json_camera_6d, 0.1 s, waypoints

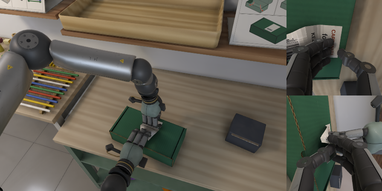R 0 150 739, 38 -54 76, 6 -80 -60, 0, tips 0 -8 144, 23 -3 143, 0 8 148, -23 0 143. L 54 104 801, 19 63 75, 45 -74 50, 11, tips 0 15 145, 23 -10 144, 0 -14 146, -23 -14 147. Base. Camera 763, -6 -66 -75
{"right": {"position": [0.000, 0.150, 0.739], "rotation": [-0.923, -0.274, 0.269, 0.063, -0.799, -0.598], "gripper": 0.000, "thumb": [0.000, -0.008, 0.144], "index": [0.023, -0.003, 0.143], "middle": [0.000, 0.008, 0.148], "ring": [-0.023, 0.000, 0.143]}, "left": {"position": [0.054, 0.104, 0.801], "rotation": [-0.870, -0.245, 0.428, 0.454, -0.738, 0.500], "gripper": 0.011, "thumb": [0.000, 0.015, 0.145], "index": [0.023, -0.010, 0.144], "middle": [0.000, -0.014, 0.146], "ring": [-0.023, -0.014, 0.147]}, "base": [0.000, 0.000, 0.000]}

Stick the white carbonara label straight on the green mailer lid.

{"right": {"position": [0.001, 0.149, 0.739], "rotation": [-0.923, -0.274, 0.269, 0.064, -0.799, -0.597], "gripper": 0.014, "thumb": [0.000, -0.019, 0.144], "index": [0.023, 0.011, 0.145], "middle": [0.000, 0.016, 0.147], "ring": [-0.023, 0.011, 0.145]}, "left": {"position": [0.054, 0.107, 0.806], "rotation": [-0.868, -0.240, 0.435, 0.455, -0.737, 0.500], "gripper": 0.011, "thumb": [0.000, 0.016, 0.145], "index": [0.023, -0.020, 0.149], "middle": [0.000, -0.014, 0.147], "ring": [-0.023, -0.014, 0.147]}, "base": [0.001, 0.000, 0.000]}
